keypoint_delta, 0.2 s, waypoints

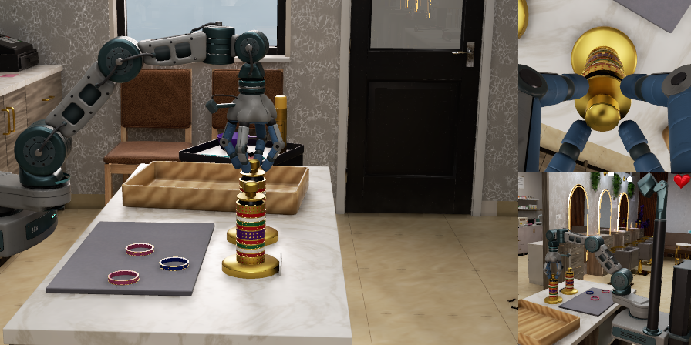R -14 425 1903, 0 100 -1, 35 0 94, 47, tips 0 -33 158, 33 0 157, 0 33 157, -33 0 157. Base. Camera 1494, 0 23 97, 100 0 0

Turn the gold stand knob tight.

R502498498530501504468500499t500505500i495500500m500496500r504500500 B500500500
